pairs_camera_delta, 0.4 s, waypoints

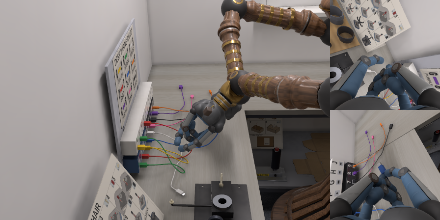R 233 -5 1682, -16 20 97, 21 96 -16, 0, tips 0 27 137, 10 2 175, 0 -26 94, -12 2 176. L 52 113 1261, -69 71 10, -64 -54 -55, 0, tips 0 -27 136, 17 0 179, 0 26 94, -17 0 179. Base. Camera 962, -6 -87 -49

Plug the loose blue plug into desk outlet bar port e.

R: position x=-34 y=-6 z=-23 rotation rx=-1.0 ry=-14.5 rz=-7.9 thumb thumb_x=+0 thumb_y=+8 thumb_z=-16 index index_x=-20 index_y=+1 index_z=-15 middle middle_x=+0 middle_y=+1 middle_z=+17 ring ring_x=+18 ring_y=-1 ring_z=-12 | L: position x=+0 y=+0 z=+0 rotation rx=-0.1 ry=+0.0 rz=+0.0 thumb thumb_x=+0 thumb_y=-7 thumb_z=-15 index index_x=+1 index_y=+0 index_z=-1 middle middle_x=+0 middle_y=-1 middle_z=+15 ring ring_x=+0 ring_y=+0 ring_z=+0 | base forward=+0 left=+0 turn_left=+0.0
